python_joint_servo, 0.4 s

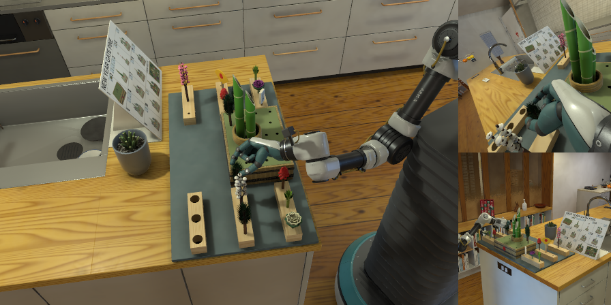R joints 25 -2 87 -48 -62 117, 626 -322 169, 86 -4 -50, -4 -100 0, 21, tips 15 22 124, 15 71 125, 7 44 67, -10 40 59, -21 40 54. Torso joints 448. Base. Camera 994 332 1054, -31 -60 -74, -85 52 -6
arm.servo_j([0.435, -0.044, 1.514, -0.845, -1.080, 2.048])
arm.gripper.move(0.021)
arm.move_thumb(0.015, 0.022, 0.124)
arm.move_index(0.015, 0.071, 0.125)
arm.move_middle(0.007, 0.044, 0.067)
arm.move_ring(-0.010, 0.040, 0.059)
arm.move_little(-0.021, 0.040, 0.054)
torso.move(0.448)
base.move(0.000, 0.000, 0.000)

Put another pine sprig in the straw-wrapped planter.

arm.servo_j([0.512, -0.056, 1.584, -0.817, -1.190, 1.941])
arm.gripper.move(0.006)
arm.move_thumb(0.016, 0.036, 0.121)
arm.move_index(0.016, 0.057, 0.122)
arm.move_middle(0.007, 0.044, 0.064)
arm.move_ring(-0.010, 0.040, 0.058)
arm.move_little(-0.021, 0.041, 0.052)
